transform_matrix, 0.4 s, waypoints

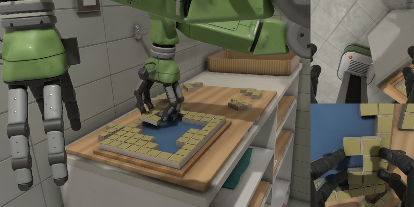R 491 -271 65, 17 -7 -98, 90 -38 19, 46, tips 18 -31 146, 18 31 146, -18 31 146, -18 -30 146. L 555 132 168, 0 0 -100, 30 -95 0, 126, tips 18 74 147, 18 -74 147, -18 -74 147, -18 74 147. Base. Camera 356 451 330, 18 -93 -31, -98 -16 -8
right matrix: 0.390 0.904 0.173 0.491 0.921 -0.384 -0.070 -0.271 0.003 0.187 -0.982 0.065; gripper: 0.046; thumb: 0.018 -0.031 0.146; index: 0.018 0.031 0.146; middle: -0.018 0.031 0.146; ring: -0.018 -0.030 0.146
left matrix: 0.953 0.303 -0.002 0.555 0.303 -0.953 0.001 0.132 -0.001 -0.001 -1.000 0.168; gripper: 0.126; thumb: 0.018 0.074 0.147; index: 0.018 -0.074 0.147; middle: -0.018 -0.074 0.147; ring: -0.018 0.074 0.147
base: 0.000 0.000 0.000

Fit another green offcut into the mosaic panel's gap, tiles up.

right matrix: 0.394 0.901 0.180 0.491 0.919 -0.388 -0.071 -0.272 0.006 0.193 -0.981 0.051; gripper: 0.031; thumb: 0.018 -0.017 0.143; index: 0.018 0.009 0.140; middle: -0.018 0.011 0.141; ring: -0.018 -0.010 0.141
